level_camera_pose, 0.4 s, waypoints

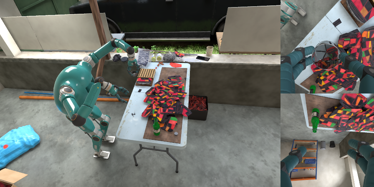R -216 933 1038, 70 71 -1, 1 0 100, 85, tips 0 -52 146, 12 50 147, -12 50 147. L -172 1000 1455, 1 100 0, 86 -1 50, 49, tips 0 33 145, 12 -33 146, -12 -34 146. Base. Camera 1312, -7 66 75, 99 11 0
R446733510570571499501500600085t500500500i500500500m500500500 L457750614501600500586499550049t500500500i500500500m500500500 B500500500

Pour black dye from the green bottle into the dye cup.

R446733509570571499501500600085 L457750614501600500586499550034t500493499i500506499m500507499 B513513467
